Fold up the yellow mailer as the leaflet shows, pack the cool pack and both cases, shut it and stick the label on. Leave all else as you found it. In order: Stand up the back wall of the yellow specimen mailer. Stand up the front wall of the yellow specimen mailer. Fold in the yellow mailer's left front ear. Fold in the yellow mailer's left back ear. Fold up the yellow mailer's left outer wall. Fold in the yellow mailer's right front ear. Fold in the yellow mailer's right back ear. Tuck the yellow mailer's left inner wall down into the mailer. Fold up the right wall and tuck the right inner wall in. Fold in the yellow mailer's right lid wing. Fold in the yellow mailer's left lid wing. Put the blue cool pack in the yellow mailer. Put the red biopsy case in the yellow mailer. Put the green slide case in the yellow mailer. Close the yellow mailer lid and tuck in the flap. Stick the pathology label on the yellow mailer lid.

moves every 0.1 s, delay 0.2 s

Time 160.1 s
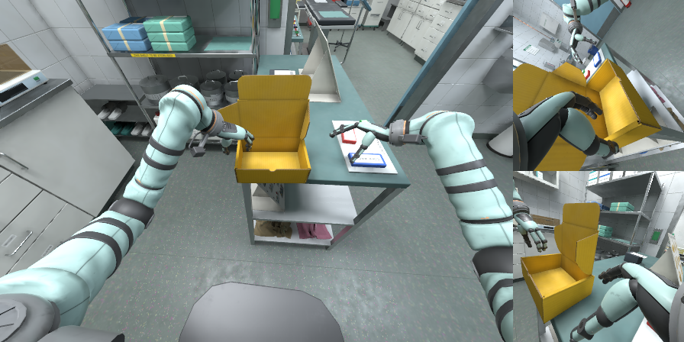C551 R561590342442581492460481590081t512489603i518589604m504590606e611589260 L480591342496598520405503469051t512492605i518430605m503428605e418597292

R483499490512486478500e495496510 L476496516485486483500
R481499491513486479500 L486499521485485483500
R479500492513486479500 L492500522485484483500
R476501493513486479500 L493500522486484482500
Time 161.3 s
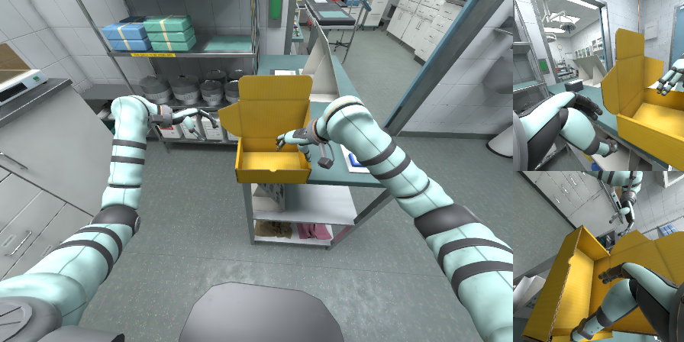C551 R524597343512597523415499552081t512489603i518589604m504590606e590586281 L459589363566573483455520413048t513491605i518431605m503431605e414599287

R503542506 L504503522486485483500
R503531503 L506504523486485483500
R502517500 L506505524486484482500
L506505522487485483500
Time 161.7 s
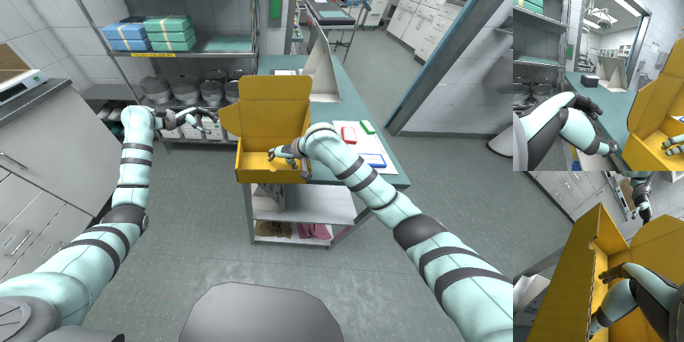C551 R521616348512597523414499552081t512489603i518589604m504590606e584595277 L459590373586548486480508402048t513491605i518431605m503431605e419600288

R503509500t502502501m501500500 L505504514492491490500
Rt503502501 Le508502502
Rt504502501 L502499501500499500500
Ri502500500m502500500
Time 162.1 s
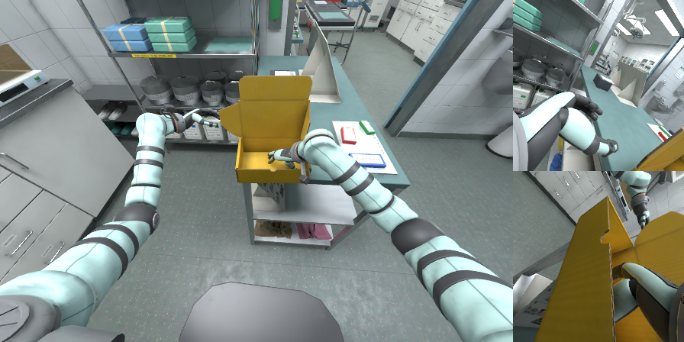C551 R521619349512596524415498552081t510488602i517589604m502589605e584596277 L462592383597526497499492400048t513491605i518431605m503431605e424601291

Rt505503501 L503499500
Rm502500500 L515499500
L528498498
Rt505504502 L529498492
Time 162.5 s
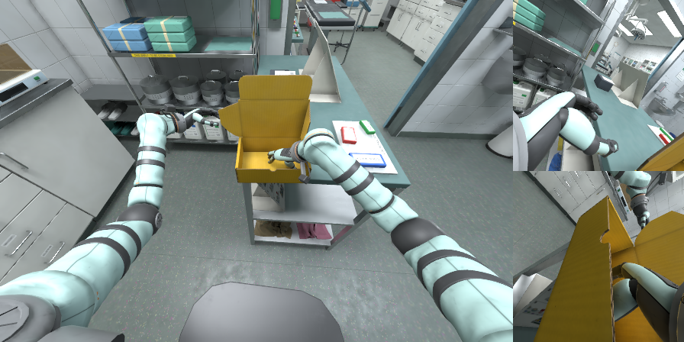C551 R521619349512596524415498552081t511488603i517589604m503589605e584596277 L462592383597526498500492400048t513491605i518431605m503431605e426601291

Rt506505502m502501501 L521499485500499500500
L512501480
Ri502500500 L504502478
Rt506505501m502500500 L504503478
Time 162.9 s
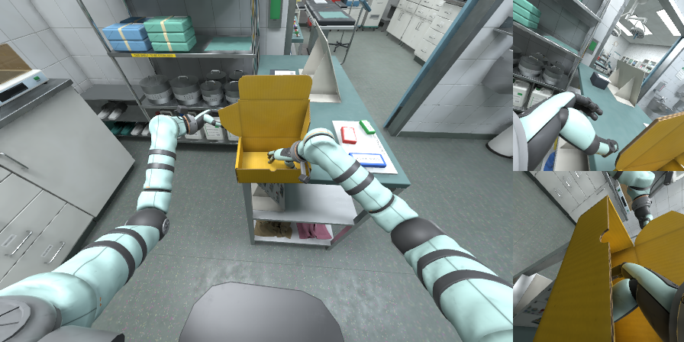C551 R520618349512596524414498552081t511488603i517589604m503590605e584596277 L473592379597526499501492400048t513491605i518431605m503431605e430605288

L507505479
L510504483
Rt507506502i501501500 L513501487t498506500
L517498491t498507500
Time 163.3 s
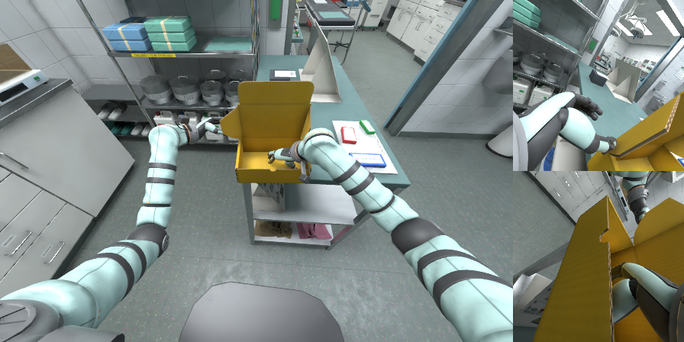C551 R521618349512596524414498552081t512488602i518589604m504590605e584596277 L475594370597526499501492400043t514486605i518431605m503431605e429611280

L519495495t498508500
Rt507507501 L520491499t498508500e500497504
Rm502500501 L521489501
Rt507506501i501499500 L520489503t500504500
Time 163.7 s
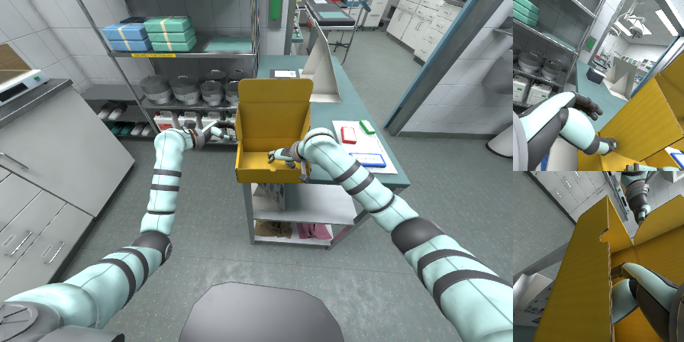C551 R521618349512596524414498552081t512488603i518590604m504590605e584596278 L481593366597526499501492400046t512489604i518431605m503431605e432613277

Rt507505501m501499501 L520491504t501502500
Rm501498501 L513494504t502500500
Ri500498501 Lt503499500
Rt508504501m501498501 Lt503497500
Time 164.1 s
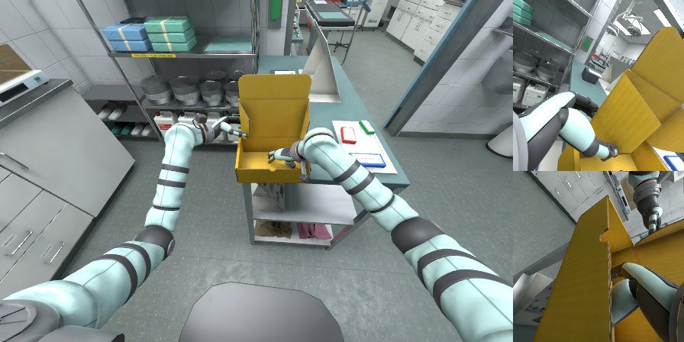C551 R521618349513596523414499552081t512489603i518591603m504591605e584596278 L489589367597526498501492400052t510495604i518431605m503431605e433612281

Ri500497502m501498501 Lt503497500
Rm501497501 Lt503496500
Rt508505501 Lt502499500i500502500m500502500
L501500499i500508500m500508500
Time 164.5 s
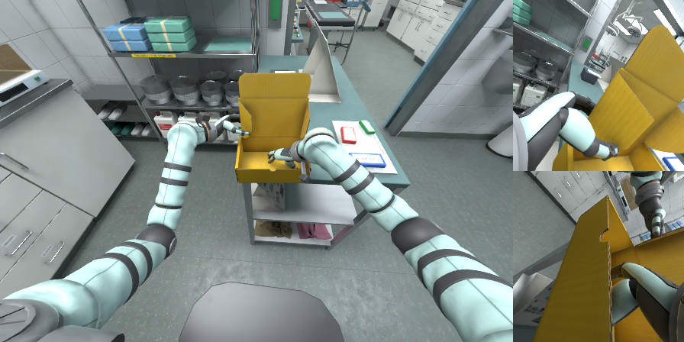C551 R521618349512596524414498552081t512489602i518590604m504591605e584596278 L490589367597526499501492400051t512494604i518431605m503431605e434611281

L501499498t501500500i500512500m500512500
L500499498i500512500m500512500
Rm501497500 Li500513500m500510500
L501499501t501490500i500503499m500501499
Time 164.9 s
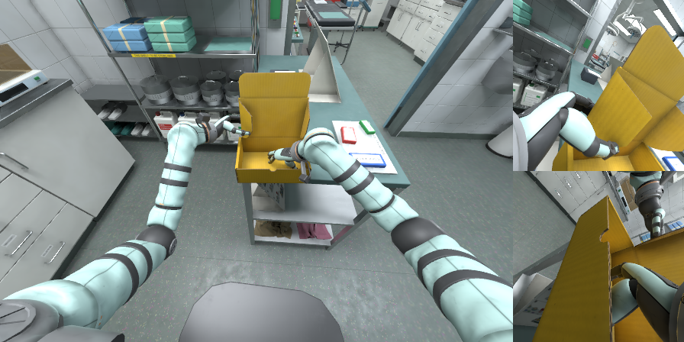C551 R521618349512596524414498551081t512488602i518589604m504590605e584596278 L490589367597526499501492400043t512493604i518438606m503437605e434612281

L501499502t502471496i499510496m500504497
L501500503t504456487i499518491m500509495
Rt509505501 L500500503t504459484i499523489m500513494
L500499503t503472487i499523489m501514494
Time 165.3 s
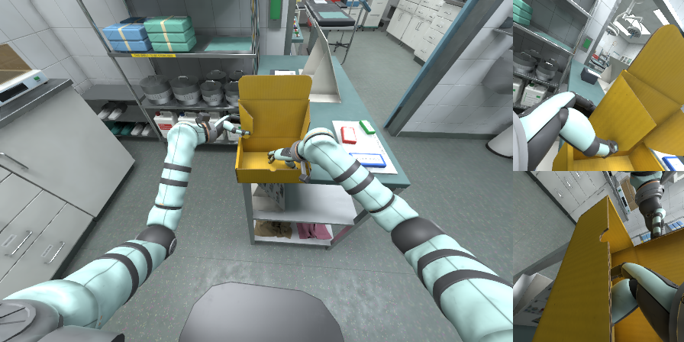C551 R521618349512596524414498551081t512488602i518589604m504590605e584596278 L490589367597526499501492400031t513487604i518445605m503443605e434611281

L498499503t503481490i499524488m501516494
L498499503t503480490i499525488
Rm500496501 L499499504t503477488i499525487m500515495
L500499504t503474486i498526486m499516494
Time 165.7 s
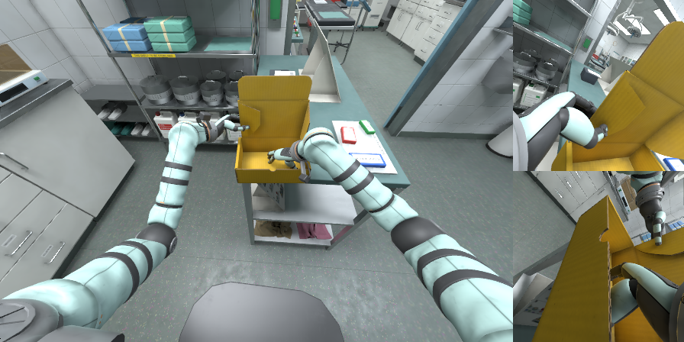C551 R521618349512596523414499551081t512488602i518589604m504590605e584596278 L490589368597526499501492400001t513466600i517453603m505451602e434611281

L500500503t504472484i498526485m498516493
L500500503
Lt504474486i498521488m500513493
Rt508505501 L501501502t502479490i498517491m500508496
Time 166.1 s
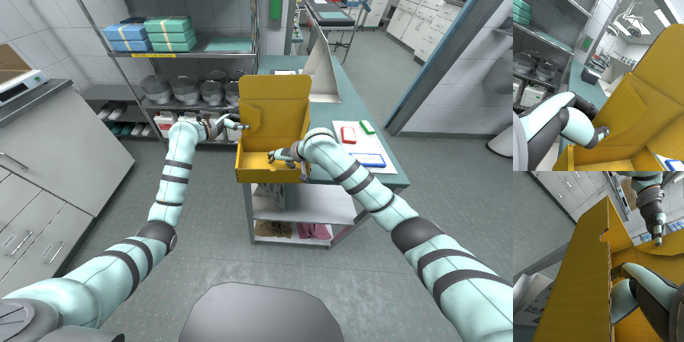C551 R521618349512596523414499551081t512488602i518589604m503590605e584596278 L490589370597526499501492400000t513469602i518457604m504455604e434610283

Rm501496502 Lt501486495i499512494m500506498
Lt500492497i499509496m500504498
Lt499497500i499506498m500502499
Rt507505500 Lt499499500i499503498m500501499
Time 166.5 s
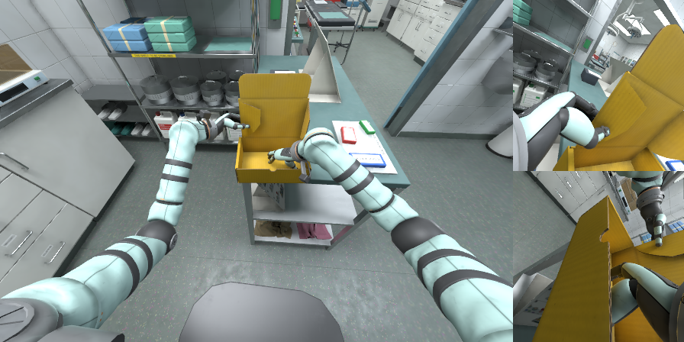C551 R521618349512596524414498551081t512488602i518589604m503590605e584596278 L490589371597526499501492400001t513470602i518457604m503455605e434610283

Rt507505501 Li499504498m500503499
Rt507505501 L501500500
Lt500491497i499509497m501506498
Rm500496500 Lt501483494i499513495m501508497
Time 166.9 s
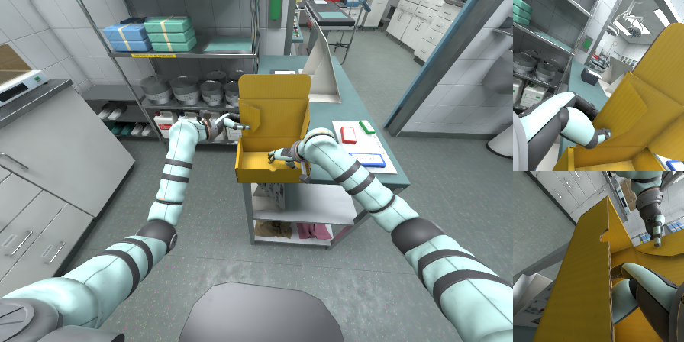C551 R521618349512596524414498551081t512488601i518589604m504590606e584596278 L490589371597526499501492400004t513472603i517457604m503456604e434610283

Rt506506501 Lt502479492i499515493m501509496
Ri500499500 Lt502480492i499513493m500508496
R502509500 Lt501483494i498510495m500506497
Rt506507502i501499500m501495501 Lt500489496i499507497m500504498
Lt500492498i501505498m501503499
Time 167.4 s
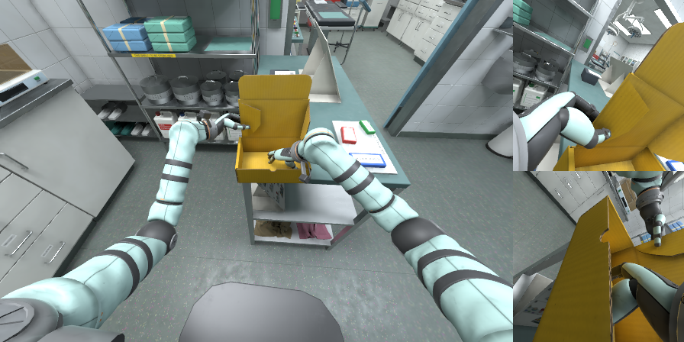C551 R521619349512596524414498551081t512488602i518589604m503590605e584596278 L490589370597526499501492400001t513472603i518459604m504457605e434610283

Lt501495499i502504499m501502499
Lt500497499i501503499m500502499
Rt506508502 Lt500497499i500502499m500501499
Ri501501499 Lt499498500i500501500m500501500
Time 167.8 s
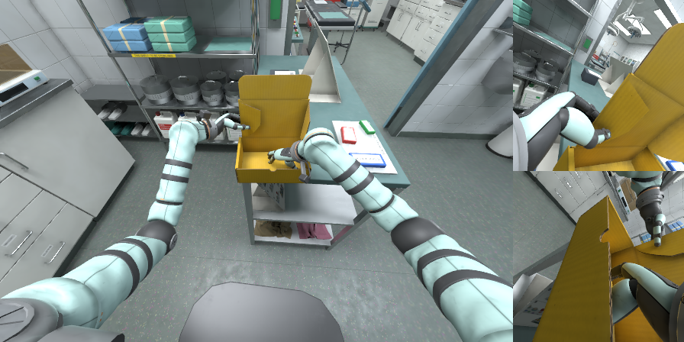C551 R521619349512596524414498551081t512488602i517588605m503589605e584596278 L490589370597526499501492400003t512473604i518458605m503457605e434610283

Lt499499500
Rt506508502i501501499 Lt500496499i500502499m500502499
Ri501501499 Lt500497499i500502499
Ri501501499 Lt500498500i500501500m500501500
Rt506509502i501502498m501496501 Lt500499500
Ri502502498 Lm500501500
Ri502503498m501496502 Li500500499
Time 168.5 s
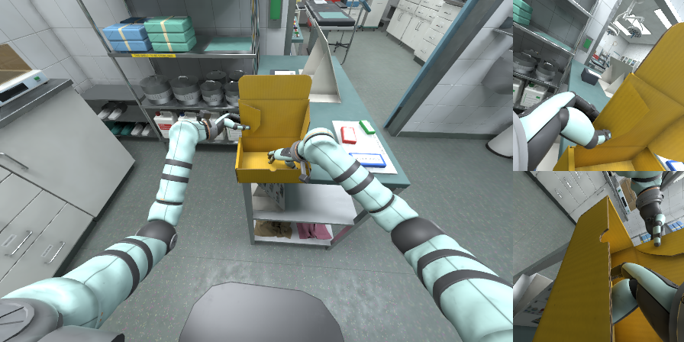C551 R521618349512596524414498551081t512488602i518588604m503589605e584596278 L490589370597526499501492400004t512474604i518458605m503456605e434610283

Ri502503498 Lt500499500
Rt505508502i501503498
Ri501503498 Lt501499500
Ri501504498 Li500500501m500501500
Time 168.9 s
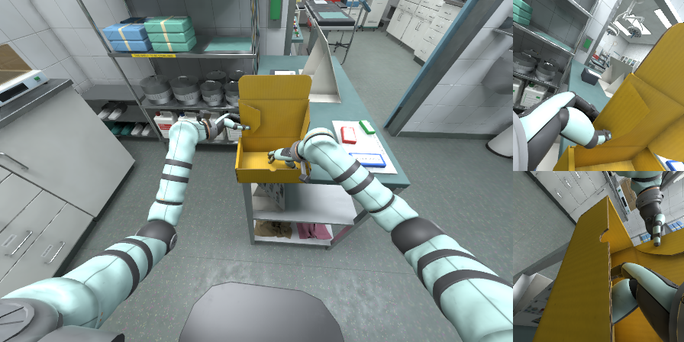C551 R521618349512596524414498551081t512488602i518589604m504590605e584596278 L490589370597526499501492400005t512474604i518457605m503456606e434610283

Ri501504498m501496501
Ri501504498 Li500501500
Ri501504498 Lm500501499
Ri501505497
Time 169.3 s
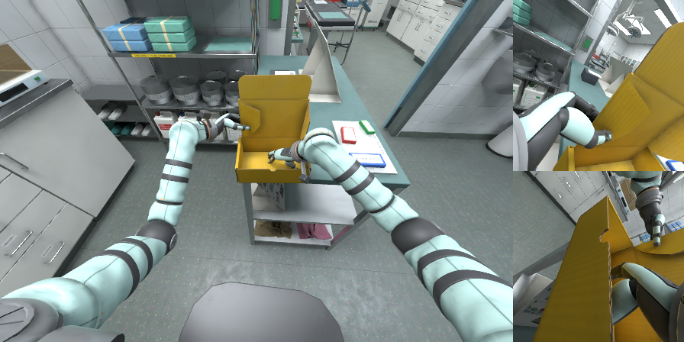C551 R521618349512596524414498551081t512488602i518589604m504590606e584596278 L490589370597526499501492400007t512475605i518456606m503456606e434610283

Rt505507501
hold
Ri500504497
Rm501495500 Lt501499500
Rt505506501 L497500500i499500500m500501500
L494499499t500501500i500499500m500499500
L492499498t500501500i500499500m500499500
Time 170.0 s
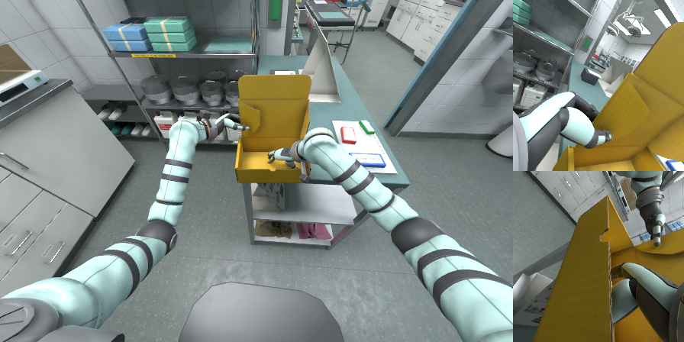C551 R521618349512596524414498552081t512489602i518591603m504590605e584596278 L490589371597526499501492400007t512475605i518457605m503456605e434610283

L490500498t500501500i500498500m500498500
Ri500503498m500494502 L480500499t500501499i500498499m500498499
L469500499t500503499i500495499m500495498
Rt505507502 L465504495t500509500i500484499m500486499
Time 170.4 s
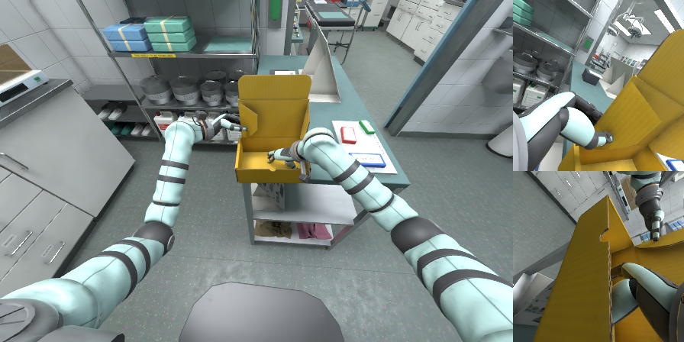C551 R521619349513596523414499552081t512489602i518591603m504591604e584596278 L487589370597526499501492400013t512478605i518454606m503452607e432610282

Ri501503498 L466510490501500501500t500513500i500480500m500483500e484506487
R501503501500505501500i501503498m501494502 L477520482502501502500t501516500i500480500m500481500
R501496503500510501500i501503498m501494502 L488528473502501502500t501513500i500486500m500486500
R501494504500518500500 L495532469502501503500t500507500
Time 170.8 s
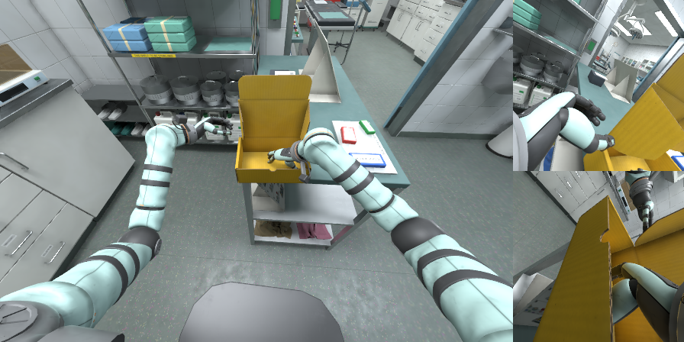C551 R521619349512596524414498551081t512488602i518591603m503590605e584596278 L473592367596526499501492400032t512485605i518441605m503440605e424611278

R500495504501525500500i499500500m500499500e484505502 L499532468502501503500t500501500
R498495504502527499500t499499501i500499501m500504499e478506502 L508525475502501502500t500498500
R498495505501527499500t497496500i500499501m499505499 L518516485
R499497508501524499500t497495500 L523509493
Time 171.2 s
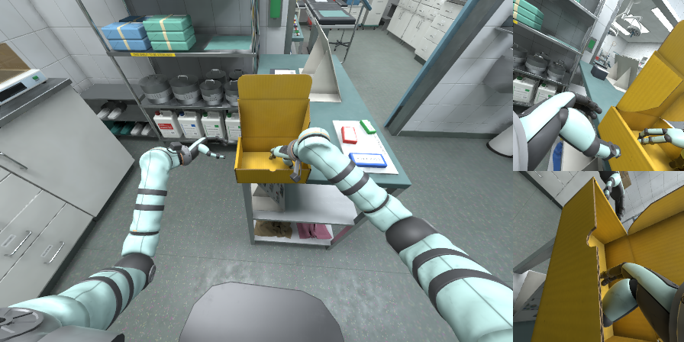C552 R521617350518596520430498571080t516495604i518591604m504584607e580597277 L469605354595530499501496400057t513497605i518427605m503427605e422619262

R500498511501518499500m500502499 L523505497e504501500
R501498509501509500500t499498499 L516502499500500500500e499500502
R503499506 L507500500500499500500
R505499507500498500500m500501500 L507499502500497500500
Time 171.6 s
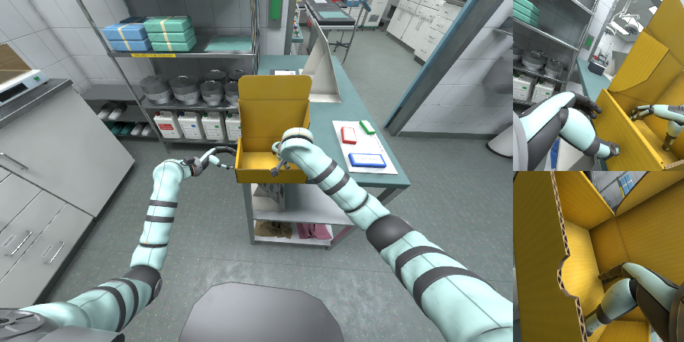C551 R520616354525596514458498591081t514490603i518588605m503589606e571598280 L478611350595531499500497400056t513495605i518427605m503427605e427622258

R508498511500495500500 L509498504500495500500e505500501
R511499515500493500500 L512498505500493500500e502499502
R513499518500492500500 L514499507500492500500e503500502
R513498520501491500500 L515499507500492500500e506500503
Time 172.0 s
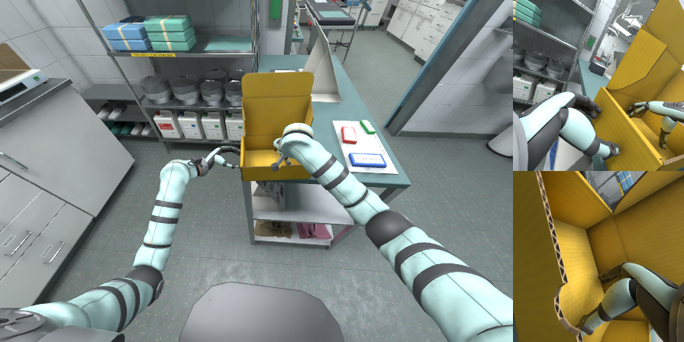C551 R522616358525596514457498590081t513489603i518588605m504589605e572596281 L481611352595531503504497400056t513495605i518427605m503427605e428622258

R513498520501491500500 L515498507500491500500e508500503
R513498520500491500500 L516498507500491500500e511500503
R513497517500492500500 L514498506501492500500e510500503
R510486501501495501500 L495494499501495501500e490499500
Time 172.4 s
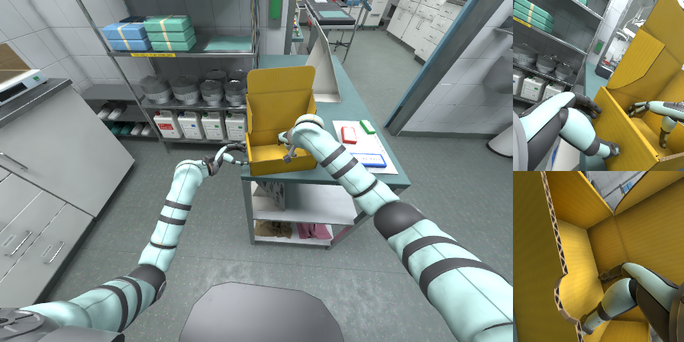C551 R527616367523596518445498584081t513489603i518588605m504590605e575590284 L487611355594531515517496402056t513495605i518427605m503427605e430622259

R506473483 L473488490501499502500e471497495
R502461478500500500500 L461484484505503506500
R499456480 L458481483509506512500
R503461473 L461481486512509517500
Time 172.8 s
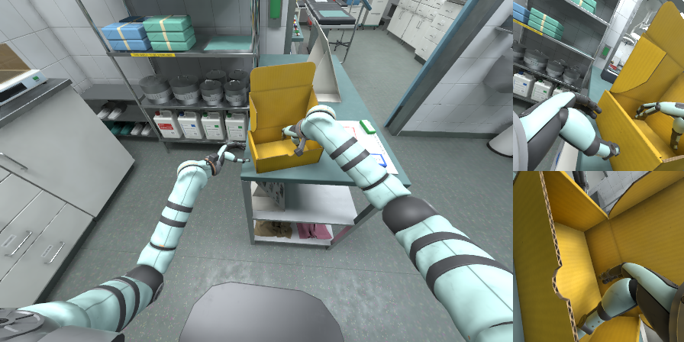C551 R531610368521596520439497579081t513489603i518588605m504590605e579587284 L485609355592532522524498403056t513495605i518427605m503427605e426622258

R511468461499501500500 L465482487514510520500
R522480455499508501500 L468481487514510521500
R532489455498516503500 L469480487514510521500
R537495461498521505500 L468481486515511521500e462473496
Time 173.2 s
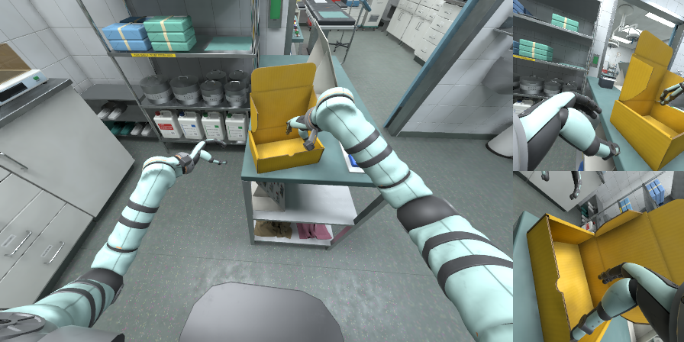C551 R534594356522596520439497579081t513489603i518588605m504590605e586585284 L468602350585550519511519402056t513495605i518427605m503427605e405615256

R537498469498524506500 L468481486515511521500
R536499474497525506500 L468482487514510521500
R537498475497526505500 L468482487514510521500
R537499474497526505500 L468483486515510521500
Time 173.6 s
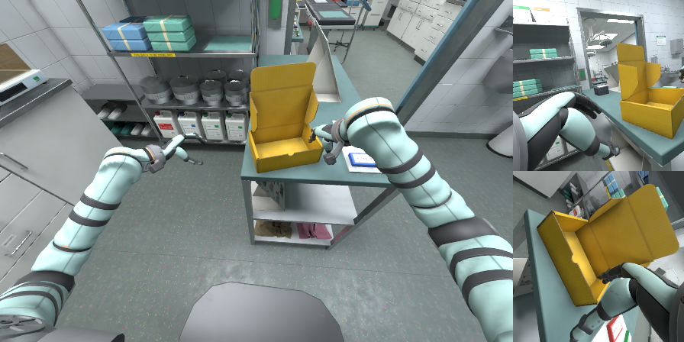C551 R548591340519597512464495593081t513489603i518588605m504590605e599587275 L453594344568570521486540409056t513495605i518427605m503427605e387602254

R537498474498526506500 L468482486515510521500e482479486
R538498474498526506500 L468482486514510521500e486482486
R536499476498525505500 L470484486514510520500
R523499484498516503500 L481490491509506513500
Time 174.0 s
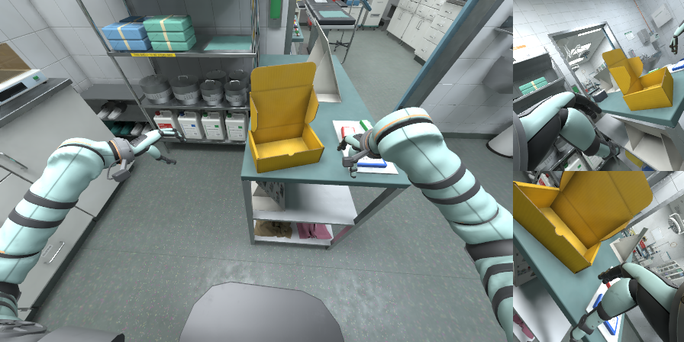C551 R564591329513599503501497600081t513489603i518588605m504590605e610584266 L438587339547583530459550424056t513495605i518427605m503427605e376590248

R509499493 L493496497503502505500
R502499499
hold
hold
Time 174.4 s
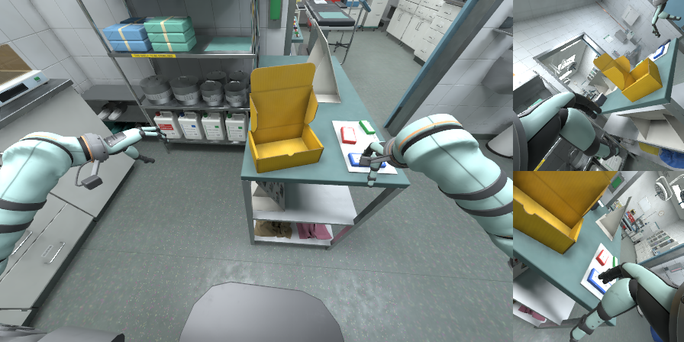C551 R573591323508600498525500597081t513489603i518588605m504590605e618579259 L429584336533586538442550436056t513495605i518427605m503427605e373586245

hold
R501498497
R501498496 L501498498
R501498497 L501498498
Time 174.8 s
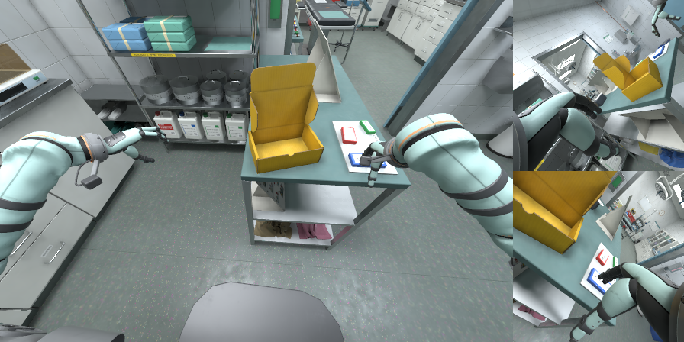C551 R573591322508600498525500597081t513489603i518588605m504590605e618579259 L429584336533587537442550435056t513495605i518427605m503427605e373586244

hold
hold
hold
B501496503
B504486511
